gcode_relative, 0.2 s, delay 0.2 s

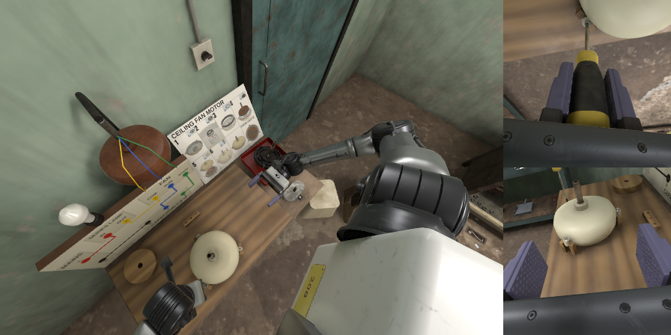R 277 -254 1002, 26 96 -9, 97 -26 0, 92. L 288 119 1024, 0 0 -100, -57 -82 0, 29. Base. Camera 193 -52 1675, 23 -37 -90, -85 -53 0

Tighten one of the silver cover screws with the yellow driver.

T2 G91 G1 X0.4 Y-1.0 Z0.1 A0.0 B-0.2 C24.3 S0.0
